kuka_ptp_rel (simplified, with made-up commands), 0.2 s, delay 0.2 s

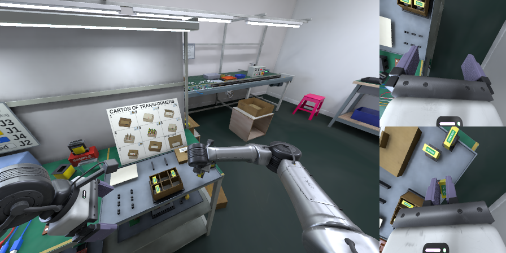R joints 70 63 -72 118 -123 107 116, 480 -385 105, 18 -42 -89, -92 -38 0, 16. L joints 90 24 -72 101 -79 85 -26, 485 -9 253, -4 -41 -91, -97 24 -6, 94. Torso joints 382. Base. Camera 225 -61 610, 61 -57 -55, -69 -73 0

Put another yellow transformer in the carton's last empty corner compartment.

R: PTP_REL {A1 1.17, A2 -3.35, A3 -0.30, A4 -0.68, A5 -0.55, A6 -4.06, A7 -10.83}
R: GRIP(14.4)
